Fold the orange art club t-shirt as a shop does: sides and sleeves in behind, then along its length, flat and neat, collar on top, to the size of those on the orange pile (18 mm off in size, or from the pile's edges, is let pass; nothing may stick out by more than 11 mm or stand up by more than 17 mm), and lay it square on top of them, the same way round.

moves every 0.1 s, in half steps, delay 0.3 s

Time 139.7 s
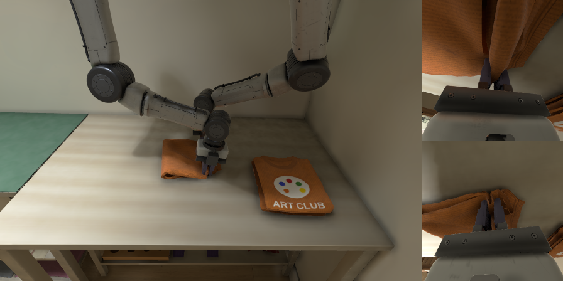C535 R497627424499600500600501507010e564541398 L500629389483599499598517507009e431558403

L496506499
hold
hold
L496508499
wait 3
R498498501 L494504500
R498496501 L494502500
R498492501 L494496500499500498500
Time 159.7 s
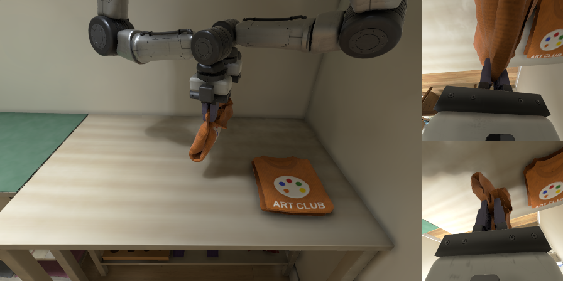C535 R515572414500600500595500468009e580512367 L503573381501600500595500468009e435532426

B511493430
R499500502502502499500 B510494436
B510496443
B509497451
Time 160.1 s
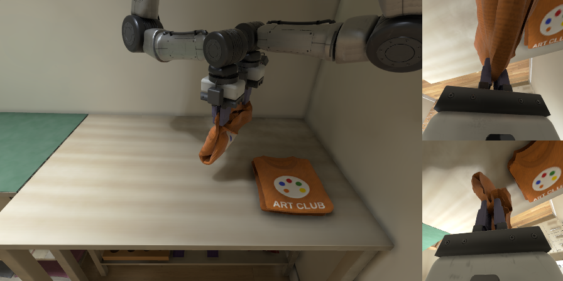C535 R529572406500600500585500448009e581512345 L510573376501600500585500447009e453532435

B507498460
B505498471
R499500502500500500500 B503499482
B501500492
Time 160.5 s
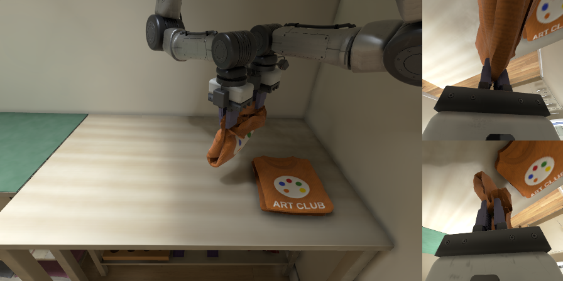C535 R537572399500600500576500435009e579512331 L513573373501600500576499435009e467532441

hold
hold
hold
hold
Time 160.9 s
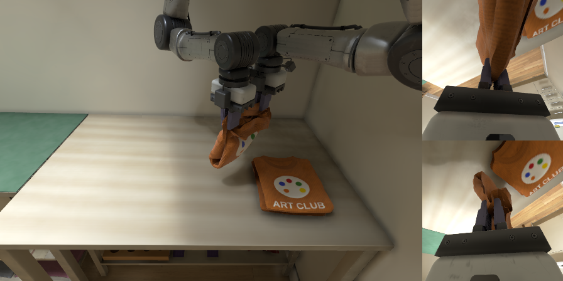C535 R538572398500600500574500432009e578512328 L514573372501600500573499432009e470532441

hold
hold
hold
hold
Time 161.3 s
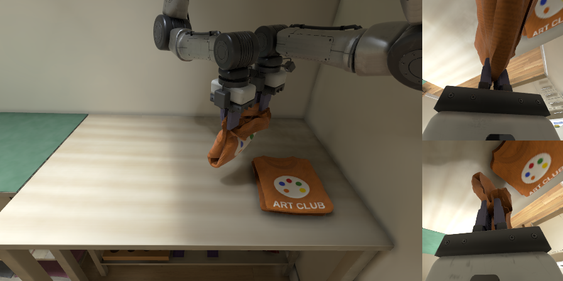C535 R538572398500600500574500432009e578512328 L514573372501600500573499432009e470532441

hold
hold
hold
hold
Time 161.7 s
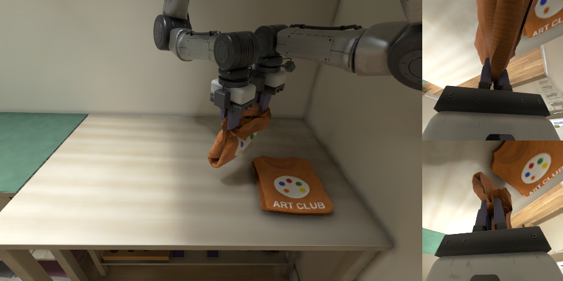C535 R538572398500600500574500432009e578512328 L514573372501600500573499432009e470532441

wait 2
R502500499500502500500 L502498499500502500500
R503502497498504501500 L501498498500504500500
R508502491498506501500 L505500495498506501500
R511500488499506498500 L507500494498506499500
R515500485499506496500 L508500491498508499500
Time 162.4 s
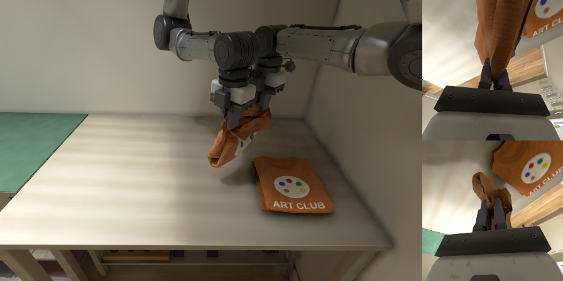C535 R538572398500600500573500432009e578512328 L514573372501600500573500432009e470532441

R516500485497508497500 L507500490498508499500
R519502480497510497500 L511500488497510497500
R523502477497512497500 L515500487497512497500
R526502474495514497500 L516500485497512497500
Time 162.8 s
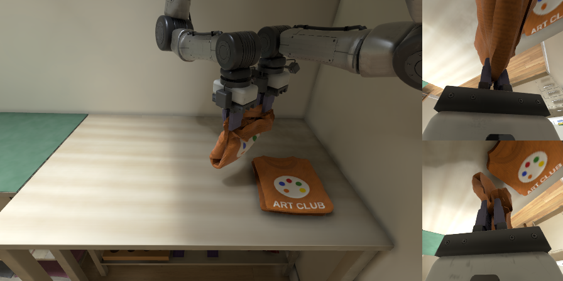C535 R540573396502600499570498429009e579512326 L515573371501600498570498429009e471532441

R527500471495514497500 L516500483496514495500
R529500471495514497500 L518502484495514495500
R530500468495514495500 L520502484495516497500
R532502466495516495500 L520500482495516497500
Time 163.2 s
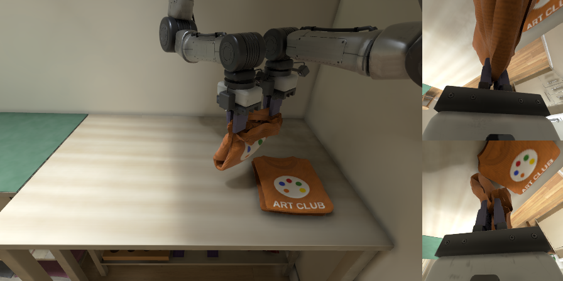C535 R546573390504600495563494423009e580510320 L519573368504600496563494423009e476533440

R531502464495518495500 L520500482493516496500
R533502463495518495500 L522500481493518496500
R534500465495516495500 L524500481493518496500
R535500463493516498500 L525500478493518496500e535502498
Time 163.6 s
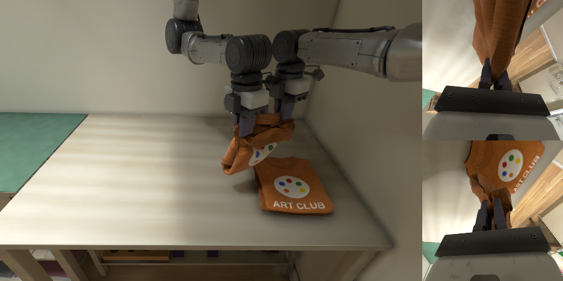C535 R553573383506599491554489416009e582508313 L523573364505599491554490416009e481533439

R535502461493518498500 L524502481495518495500e535502500
R535502461493518496500 L526502482493518498500
R533502462493518496500 L524500481493518498500
R533500462493518498500 L524500483493518498500
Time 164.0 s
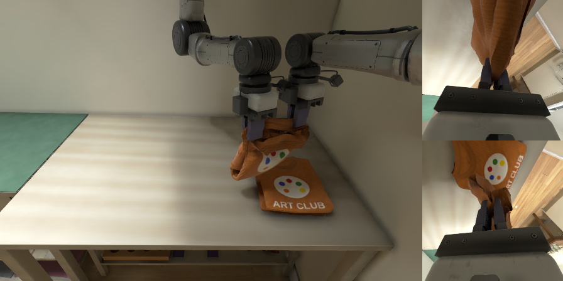C535 R560573375507599485542484411009e583506306 L528573359507599485541484411009e488534439

R532500460493518498500 L526500482493518498500
R531502462493518498500 L526502482493518498500
R529502465493518498500 L524500483493516498500
R529502465493516498500 L522500483493516498500
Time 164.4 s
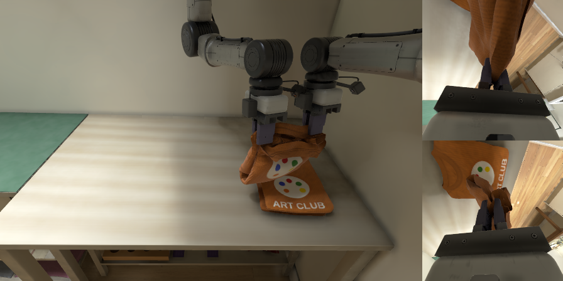C535 R566574367506598480531479407009e583504301 L533574356506598480530479407009e493534438

R527500465493514498500 L525500485493516498500
R524500468493514498500 L523502485493514498500
R523502471496514499500 L521500486494514500500
R521502473496514499500 L518500489494514500500
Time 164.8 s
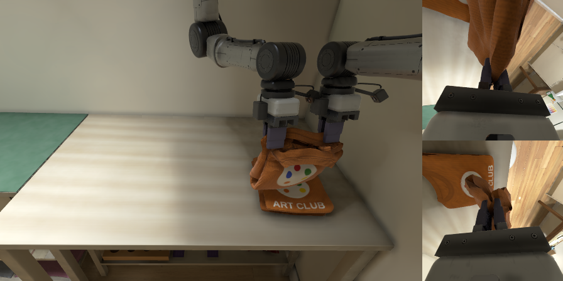C535 R574574358505596473517473405009e583501294 L539574351505596474517473405009e500533436

R520500474496512499500 L520500488494512500500
R517500479496510499500 L516500491496510499500
R515500479496508499500 L514500490498508499500
R512500484496508499500 L510500493498508499500
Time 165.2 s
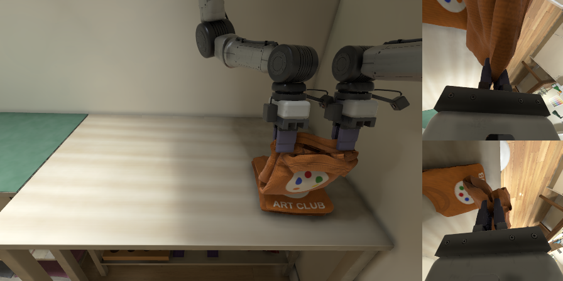C535 R578574352503595470508470405009e583499291 L543574349502595469508469405009e504533436

R511500487 L509500493498506501500
R508500491498504501500 L505500496498504501500
L503500497
R502500499
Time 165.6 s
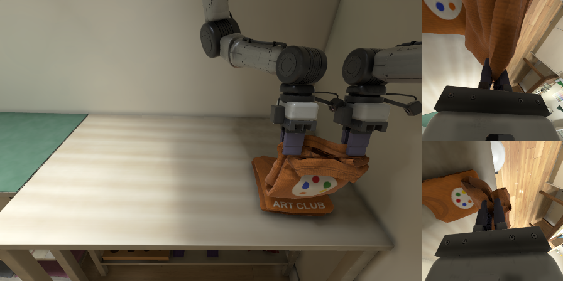C535 R582574347501594466501466406009e583498288 L546574347501594467501467406008e508532434

L500500500500502500500
hold
hold
hold
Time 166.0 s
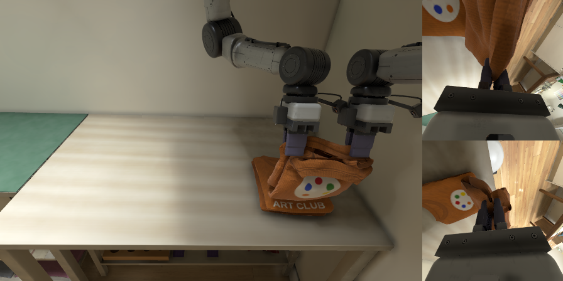C535 R582574346500594466500466406009e583498288 L547575346500594466500466406008e509532434

hold
hold
R498502494 L501500496498500499500
R499504488499502498500 L501502489
R498506480 L500504479
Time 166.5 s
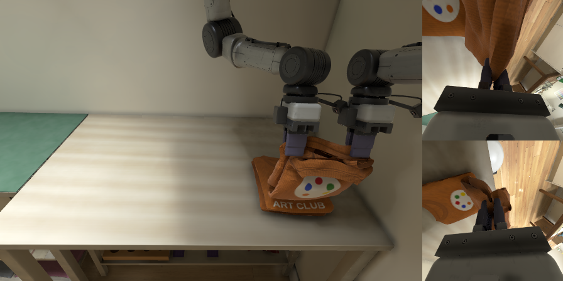C535 R583574346500594466500466406009e583498288 L547575346500594466500466406008e509532434

R499506475 L501506473e509496481
R499508469498500501500 L499508469498500499500
R501510468 L499510469496500499500
R499512469498500499500 L498512470
